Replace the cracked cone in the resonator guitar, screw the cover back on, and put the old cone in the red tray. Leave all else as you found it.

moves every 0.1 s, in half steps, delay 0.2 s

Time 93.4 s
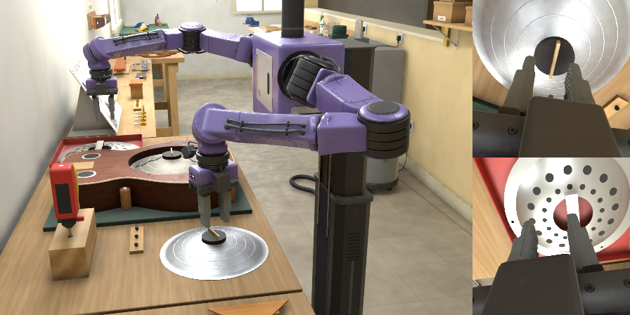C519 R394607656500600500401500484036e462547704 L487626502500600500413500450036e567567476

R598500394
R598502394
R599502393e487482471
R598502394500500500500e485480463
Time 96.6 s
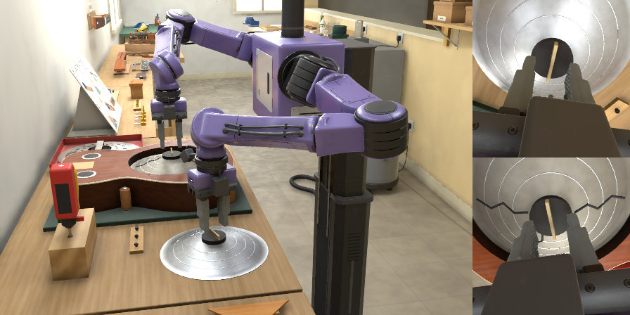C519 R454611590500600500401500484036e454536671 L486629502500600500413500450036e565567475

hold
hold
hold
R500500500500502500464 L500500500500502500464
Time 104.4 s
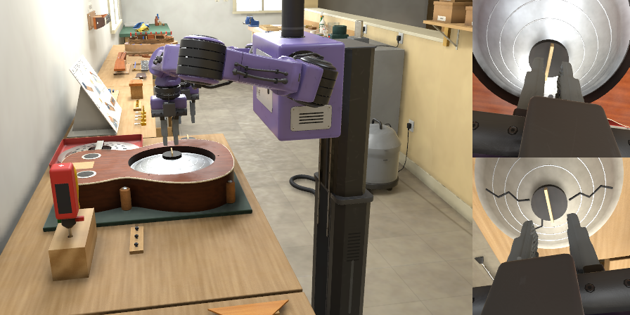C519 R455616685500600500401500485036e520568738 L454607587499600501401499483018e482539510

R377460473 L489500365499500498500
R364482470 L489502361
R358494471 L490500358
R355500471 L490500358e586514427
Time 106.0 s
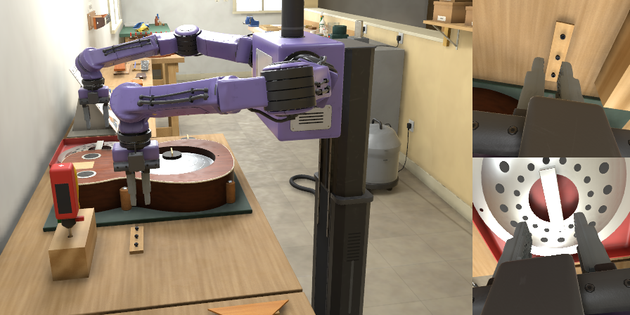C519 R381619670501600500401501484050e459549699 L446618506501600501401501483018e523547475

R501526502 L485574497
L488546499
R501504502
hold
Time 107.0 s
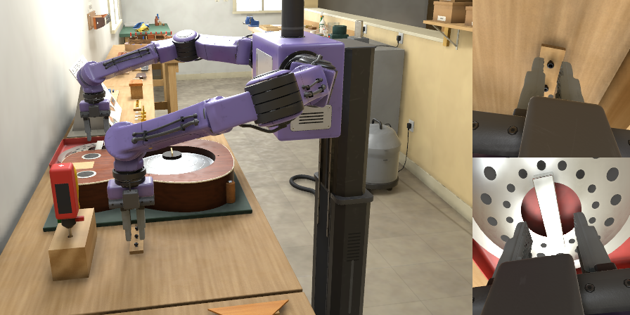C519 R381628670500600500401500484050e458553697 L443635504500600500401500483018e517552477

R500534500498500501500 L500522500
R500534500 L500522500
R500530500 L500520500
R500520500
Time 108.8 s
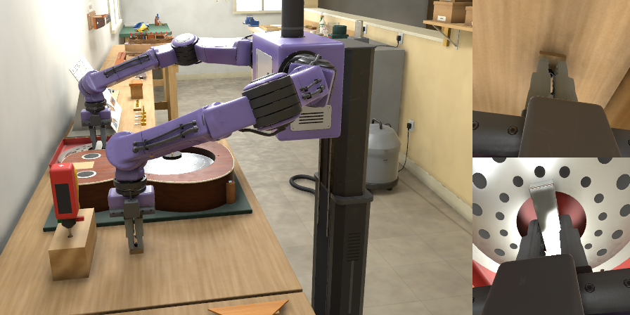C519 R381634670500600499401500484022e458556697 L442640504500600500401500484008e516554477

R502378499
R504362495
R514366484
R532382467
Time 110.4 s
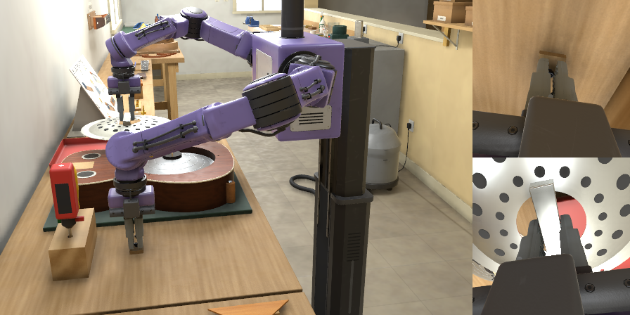C519 R418601630499600500401499484022e464534700 L442640504500600500401500484008e516554477

R604498388e484470432
R604498388e485472424
R602498389e485476417
R598498394
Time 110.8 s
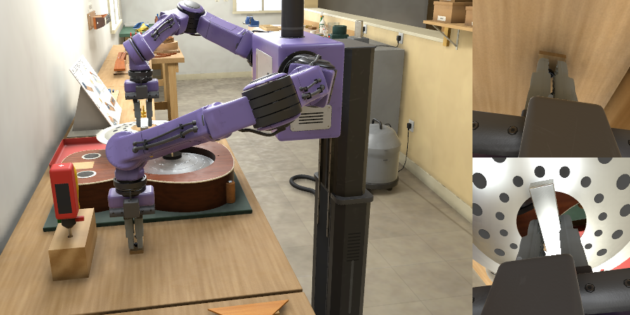C519 R434601612499600500401499484022e462529691 L442640504500600500401500484008e516554477

R586500407
R571502424
R548512450
R526518473
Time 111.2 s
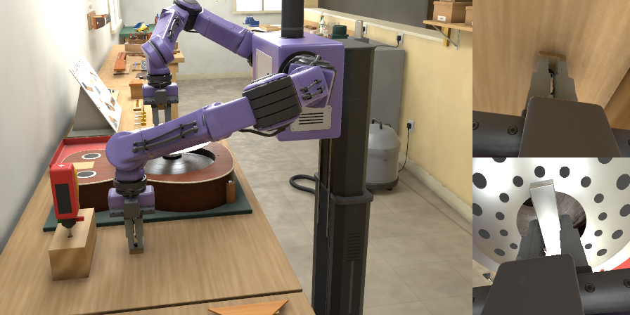C519 R449601595500600500401500484022e460525677 L442640504500600500401500484008e516554477

R512516489
hold
R502502499
hold
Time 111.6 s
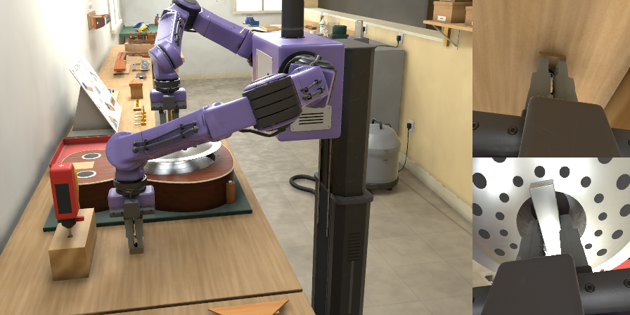C519 R454604590500600499401500484022e459524671 L442640504500600500401500484008e516554477

R500498500
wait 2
R501500502
R500504500
R500508500e494510501
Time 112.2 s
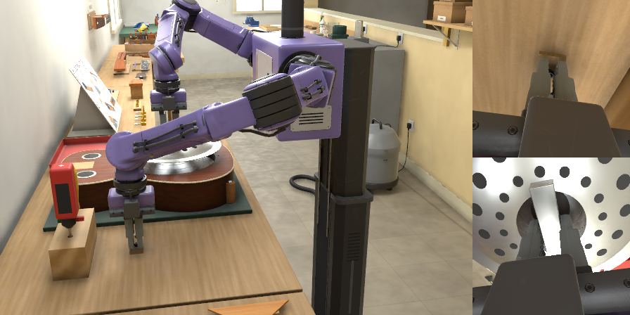C519 R454604590500600499401500484022e459524671 L442640504500600500401500484008e516554477

R500510500
R500512500
R501512502
R501512502
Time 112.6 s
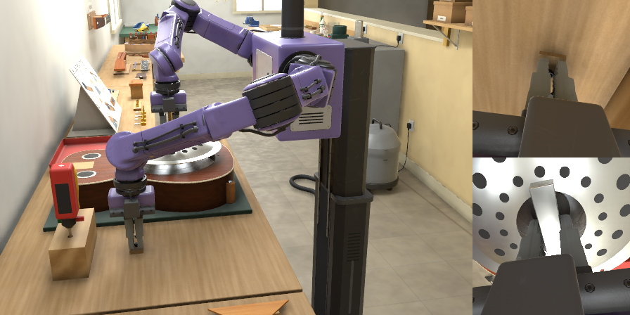C519 R454605590500600499401500484022e458525671 L442640504500600500401500484008e516554477

R500512500
R500512500
R500512500
R500512500
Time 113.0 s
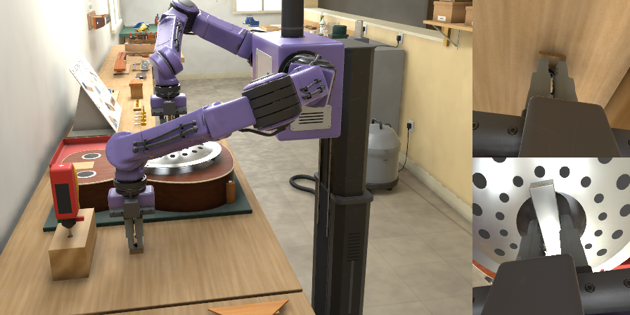C519 R454608590500600499401500484022e458526670 L442640504500600500401500484008e516554477

R503512501
R502512499
R502512499
R500512500
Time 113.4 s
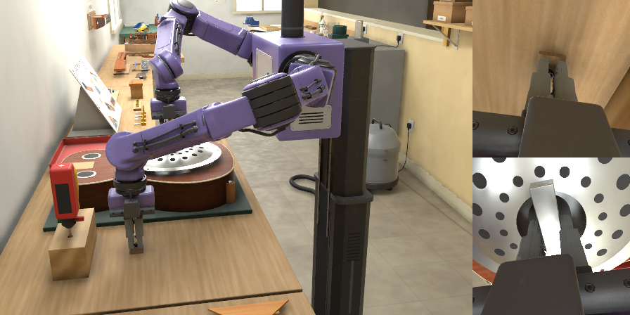C519 R453610590500600499401500484022e457527670 L442640504500600500401500484008e516554477

R501512502
R501510502
R501506502
R500502500
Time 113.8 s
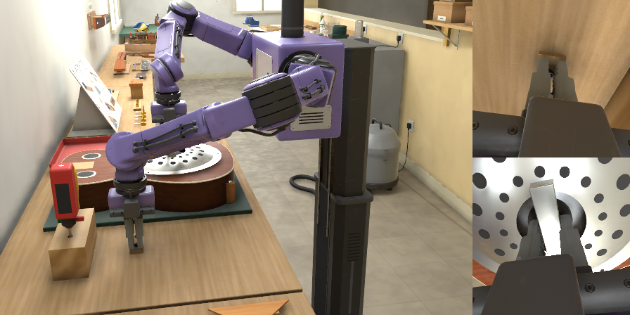C519 R454613590500600499401500484022e457529669 L442640504500600500401500484008e516554477

hold
hold
R500500500500500500528
hold
hold
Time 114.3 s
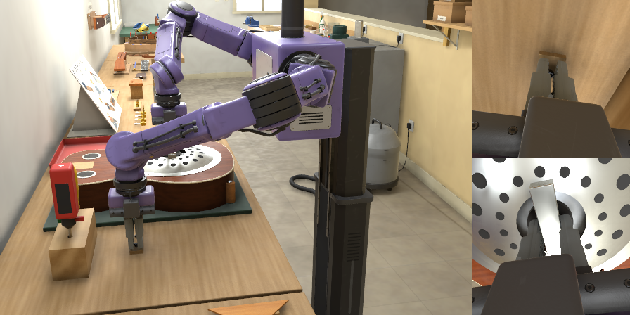C519 R454613590500600499401500484022e457529669 L442640504500600500401500484008e516554477

hold
L500498500
L500488500
R500498500 L503472501
R500488500 L505444502500498500500
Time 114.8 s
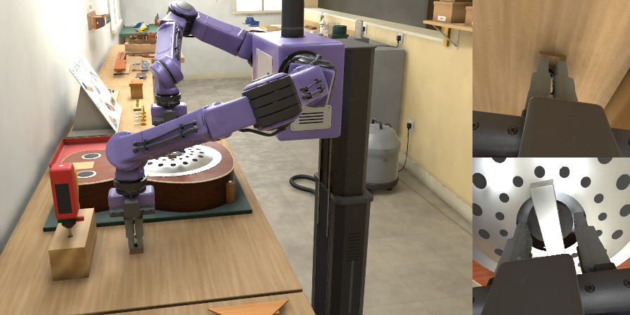C519 R454613590500600499401500484050e457529669 L442640504500600500401500484008e516554477

R501478502 L510416502500496500500
R501466506e507488512 L515390503500492500500e536476490
R503462514500500500486e509488520 L520374508499490498500e536474492
R503470535e510490540 L519370524499490498500
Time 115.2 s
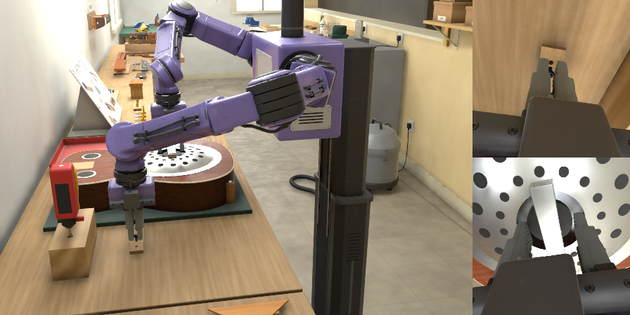C519 R453611590500600499401500484050e457527670 L443631504499600500401499483008e520550476

R502482560e512492561 L515378542499490498500
R501494592e518498593 L507404573499490498500
R501500617e527504615 L498432603499490498500
R503500634e539510629 L491462627499490498500
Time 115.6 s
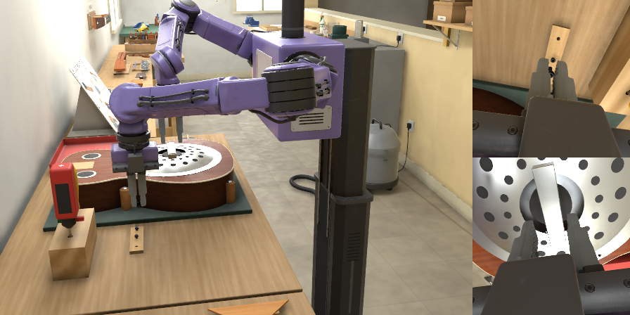C519 R454607596500600499401499484036e459526678 L446611507499600500403499478008e523545475

R503500641e552518636 L486482639500488500500
R505500642e563528639 L484494644502488499500
R505500642 L484500644503490501500
R504500640 L482500645503490501500
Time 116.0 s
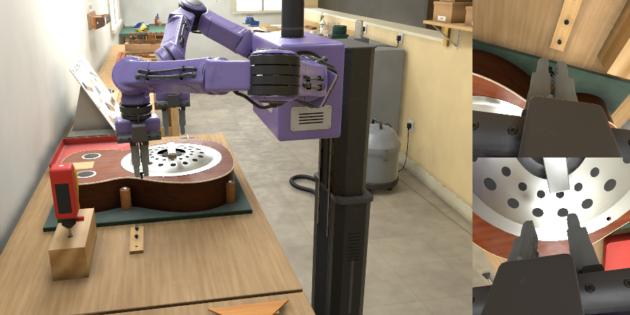C519 R454607617500600499401499484036e466529700 L445604527500600499404500472008e512541481

R504502643 L482500645501490502500
R504502643 L482500645501488502500
R504502643 L482500645501488502500
R505500642 L482500645503490501500
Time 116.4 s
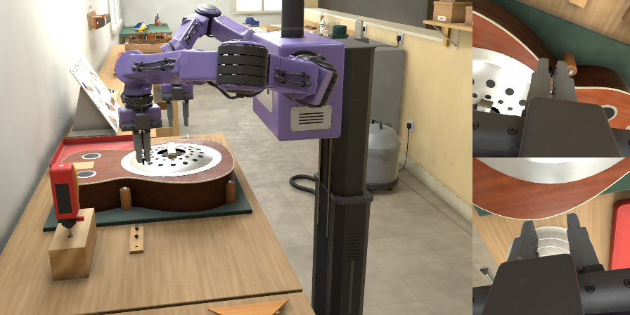C519 R454607637500600499401499484036e477534717 L442604547500600499406500467008e501539489

R504502640 L482500645502490499500
R504506640 L482500645502490499500e427512605
R503514639 L482500645501488502500e433512613
R503536625e611608513 L482502645501488502500
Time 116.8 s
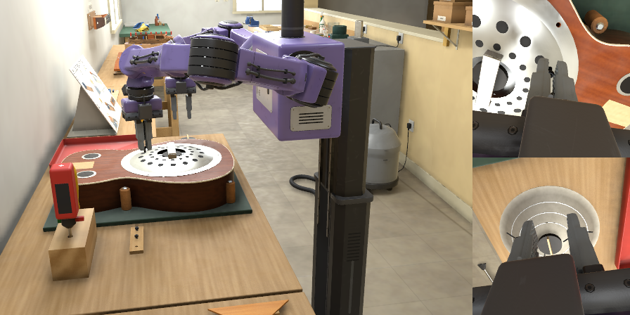C519 R455607660499600498401499484036e497550733 L439604571500600499408500461008e487538503

R503558605e593584500 L481500644501490502500
R504582572e567558494 L481502639501490502500
R503592544e546542493 L483504629503490501500
R502580521e526528493 L485522603
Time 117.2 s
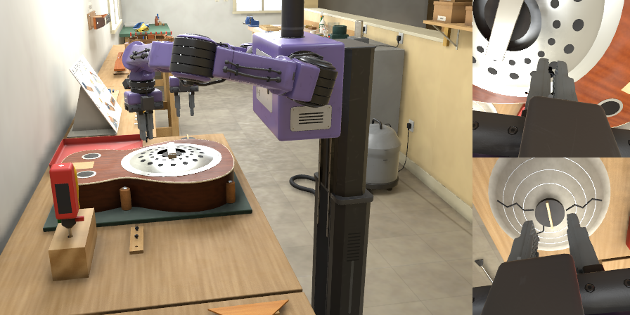C519 R455611680500600498401499483036e516570737 L436604594500600499411500455008e477540522

R500558509e511516494 L489540574
R499532503e505508497 L492548540501498502500
Re502504499 L496542518
L497528504
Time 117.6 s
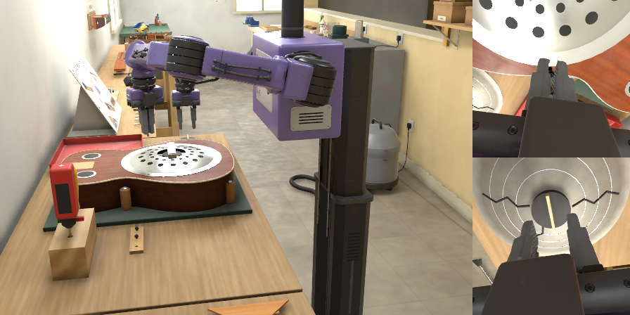C519 R456624686500600499401500484036e523575736 L434607613501600500413500451008e473543539

hold
R502500499
hold
hold
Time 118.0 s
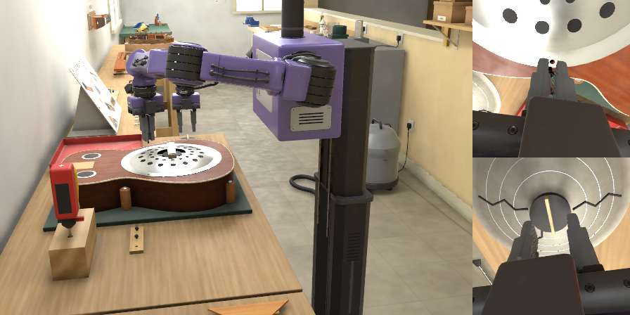C519 R456626685500600500401500484036e523576736 L434612615500600500413500451008e472546541

hold
L500500500
L499504498
L497508499
L496512497
L499514498
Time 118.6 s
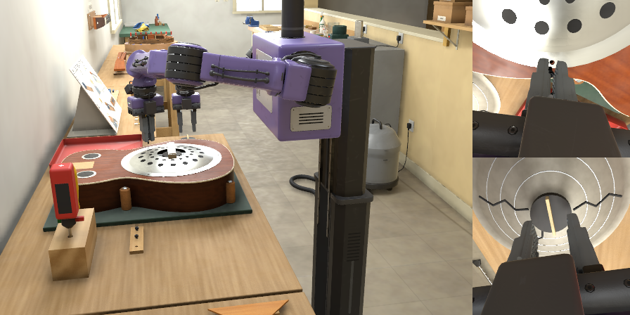C519 R456626685500600499401500484036e523576736 L434613615500600500413500451008e472546541

L499514498
L500512500
L500510500
L500510500
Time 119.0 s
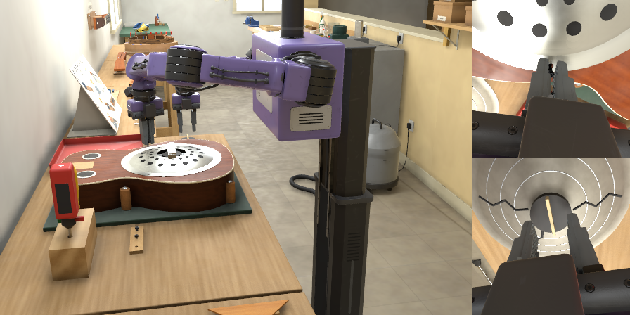C519 R456626685500600499401500484036e523576736 L433615614500600500413500451008e472547541

L500510500
L500510500
L500508500
L499508498
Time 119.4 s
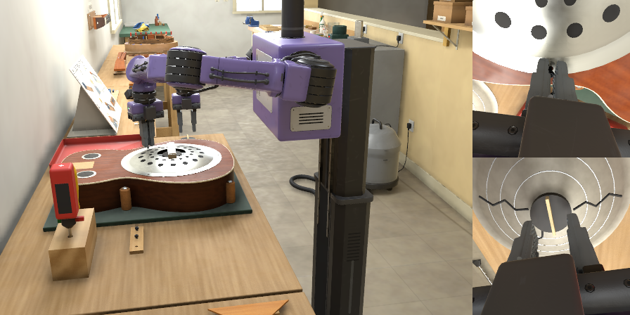C519 R456626685500600499401500484036e523576736 L433617615500600500413500451008e472548541

hold
hold
hold
L499500498500500500510
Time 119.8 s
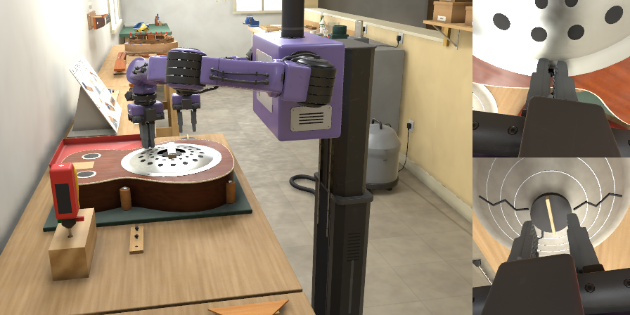C519 R456626685500600499401500484036e523576736 L433618615500600500413500451008e472549541

hold
hold
hold
L503496501
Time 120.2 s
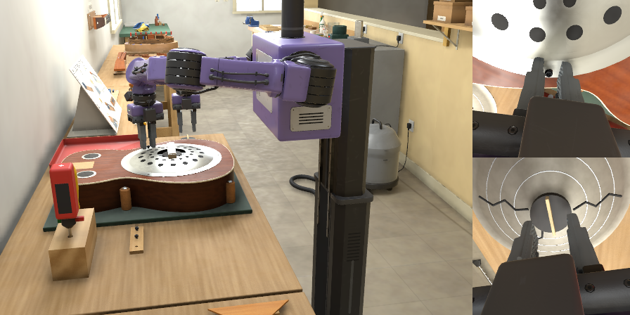C519 R456626685500600499401500484036e523576736 L433618614500600500413500451018e472549541

L500486500
L502472499
L502450495500502500500
L502440483500504500500
L505446459500508500500
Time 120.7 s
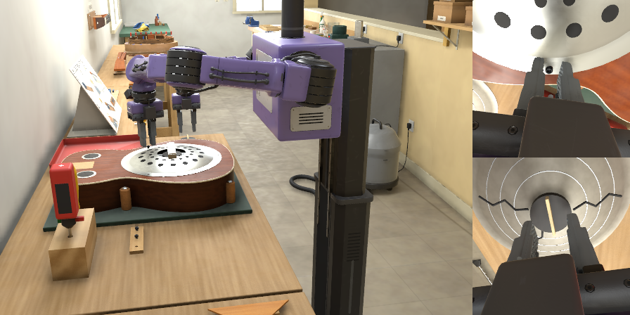C519 R456626685500600499401500484036e523576736 L433615614500600500413500451018e472548541

L510464429500510500500
L514482398500512500500
L515494374500512500500
L517498362500512500500
